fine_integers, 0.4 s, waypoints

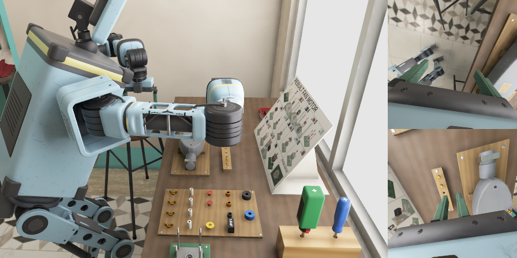R 480 -258 86, -1 -1 -100, -81 59 1, 20. L 343 99 125, 0 0 -100, 80 -60 0, 110. Base. Camera -166 -1051 716, 49 72 -49, 83 -56 0
48032,-25798,8557,14146,-27882,4,1963,34260,9922,12486,28087,14044,70,10971,0,0,0

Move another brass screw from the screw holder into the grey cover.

49469,-28965,4128,14174,-27892,112,1963,34286,9956,12466,28111,14155,40,11000,12,12,2
